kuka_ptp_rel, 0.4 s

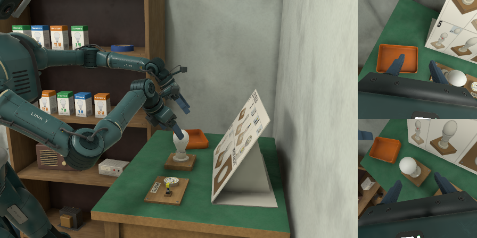R joints 55 8 -55 86 -143 76 30, 569 60 153, 48 38 -79, 50 -86 -11, 85. L joints 84 48 -89 80 -111 53 29, 657 281 172, 59 -10 -80, -16 -99 0, 64. Torso joints 412. Base. Camera 418 -1124 544, 14 95 -28, 99 -15 0

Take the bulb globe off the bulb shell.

R: PTP_REL {A1 4.96, A2 -7.57, A3 -3.16, A4 -11.37, A5 -2.80, A6 -2.35, A7 -2.40}
